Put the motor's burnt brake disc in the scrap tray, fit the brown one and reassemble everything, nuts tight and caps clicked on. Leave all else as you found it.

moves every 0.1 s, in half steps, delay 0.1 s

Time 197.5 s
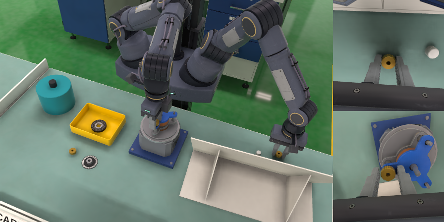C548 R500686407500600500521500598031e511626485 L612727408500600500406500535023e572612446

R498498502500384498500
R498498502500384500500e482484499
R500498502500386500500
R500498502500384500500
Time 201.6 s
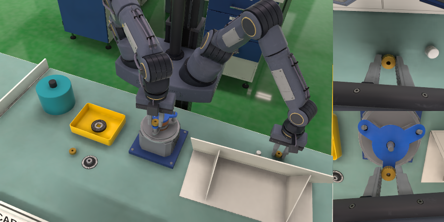C548 R500686407500600501592500460023e469613478 L612727408500600500406500535023e572612446

R498498502500614502500
R498498502500618502500
R498498502500616502500
R498498502500616502500e535498510
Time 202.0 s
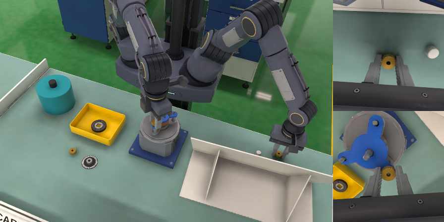C548 R500686407500600500533500406023e474612480 L612727408500600500406500535023e572612446

R498498502500616502500
R498498504500616502500
R498498504500616500500
R498498504500616500500
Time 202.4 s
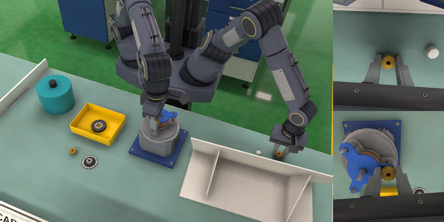C548 R500686407500600500452500413023e480612482 L612727408500600500406500535023e572612446

R498498504500616500500
R498498504500614500500e534508506
R498498504500616500500
R498498504500614500500
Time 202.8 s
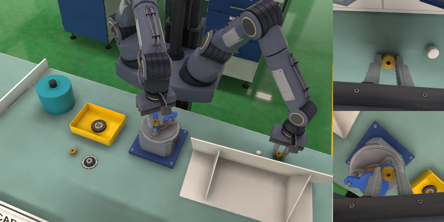C548 R500686407500600500403500478023e486613483 L612727408500600500406500535023e572612446

R500498504500616500500
R500498504500616500500
R500498504500616500500e534512502
R500498504500616500500
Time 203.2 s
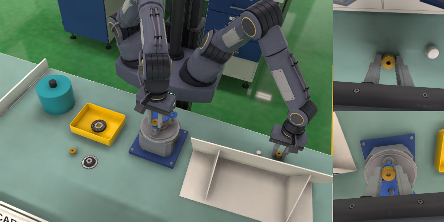C548 R500686407500600500418500558023e493614484 L612727408500600500406500535023e572612446

R500498504500616500500
R500498504500614500500
R500496504500618500500
R500496504500616500500e530520500
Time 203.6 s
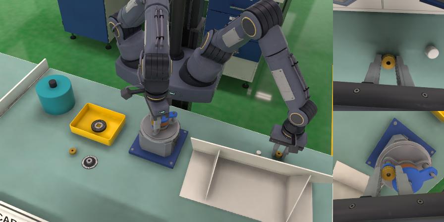C548 R499687407500600500488500599023e498616485 L612727408500600500406500535023e572612446

R500496504500616500500
R500496504500616500500
R500496502500616500500
R500496502500614500500e526522496
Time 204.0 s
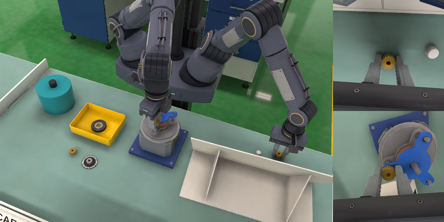C548 R500687407500600500566500575023e504620485 L612727408500600500406500535023e572612446

R500496502500610500500
R500496502500582500500
R500496502500552500500
R500496502500536500500
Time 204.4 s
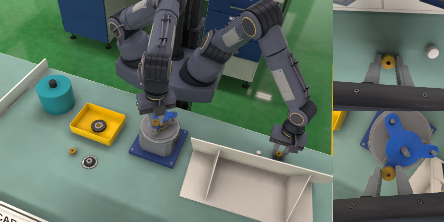C548 R500687407500600500597500524023e507623485 L612727408500600500406500535023e572612446

R500496502500534500500
R500496502500534500500e514514497
R498498502500534500500e534536494
R498498502500530500510e549564489
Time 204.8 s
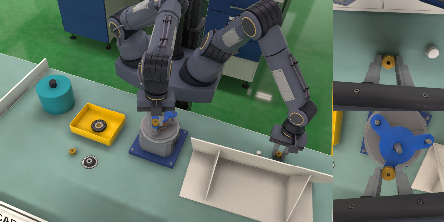C548 R500687407500600500600500499023e511627485 L612727408500600500406500535023e572612446

R500496502500516500508e535554490
hold
hold
R494502502500490500500
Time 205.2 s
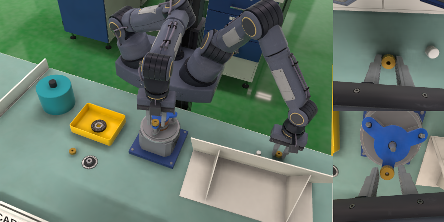C548 R500686407500600500600500492031e516633484 L612727408500600500406500535023e572612446

R496500502500450500500
R498498504500410500500e492488503
R498498504498390500500
R498498502498386500500
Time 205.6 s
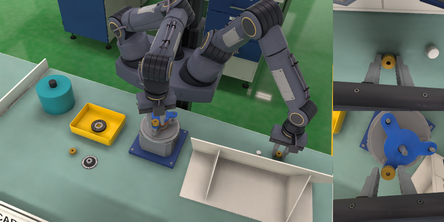C548 R500686407500600500590500544031e514631484 L612727408500600500406500535023e572612446

R498498502500386500500e484484501
R498498502500388500500
R498498502500388500500
R500498504500384500500e484482501
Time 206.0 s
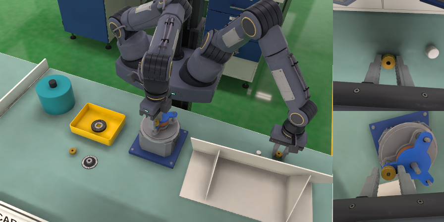C548 R500686407500600500528500596031e511626485 L612727408500600500406500535023e572612446

R500498504500386500500
R498498502500384500500
R498498502500388500500e480484497
R498498502500386500500
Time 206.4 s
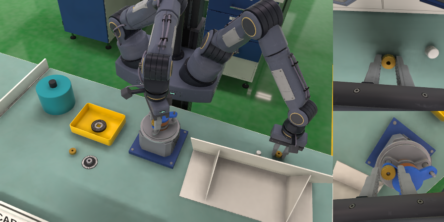C548 R500686407500600500449500586031e507622485 L612727408500600500406500535023e572612446

R500498504500384500500
R498498504500384498500e478486497
R498498502500386500500
R498500502500386500500
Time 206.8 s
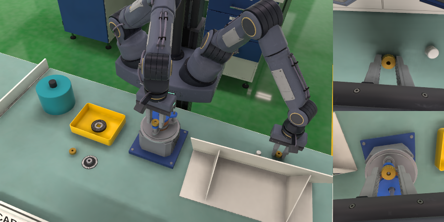C548 R500686407500600500405500530031e503620485 L612727408500600500406500535023e572612446

R500498502500388500500
R498498502500388500500e476488496
R498498502500384500500
R500498504500384500500
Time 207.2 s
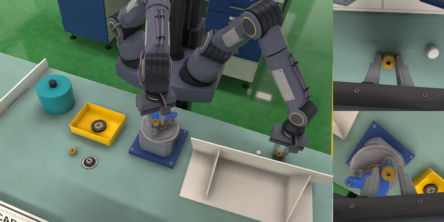C548 R500686407500600500419500442031e496616485 L612727408500600500406500535023e572612446

R498498504500386498500e474490496
R498498502500386498500
R498498502500386500500
R500498502498386500500
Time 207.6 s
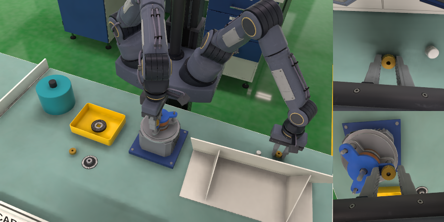C548 R500686407500600501487501401031e490614484 L612727408500600500406500535023e572612446

R498498502498386500500e476494496
R498500504500386500500
R498498504500386500500
R500498502500386500500
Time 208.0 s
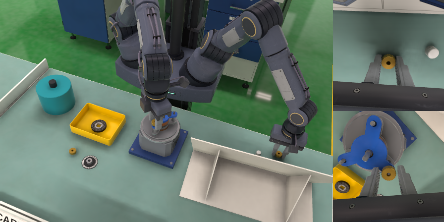C548 R500686407500600500564500423031e484612483 L612727408500600500406500535023e572612446

R498498502500386500500e475500492
R500498502500394498500
R500498504500418498500
R498498502500444500500
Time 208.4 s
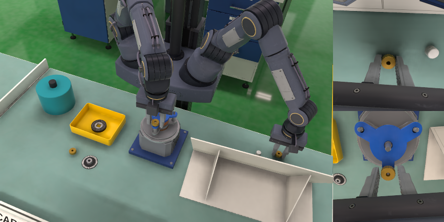C548 R500686407500600500599500486031e479612481 L612727408500600500406500535023e572612446

R498498502500456500500
R498500502500458500500
R498502504500460500500e469504490
R500500504500464500500e445510480
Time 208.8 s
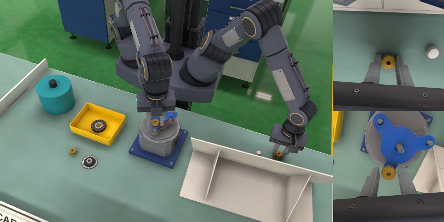C548 R500687407500600501598500518031e475612480 L612727408500600500406500535023e572612446

R498498504500468500500e430516473
R498498502500470500500e428524471
R500498502500472498500e430534467
R500498502500472498500e431544465
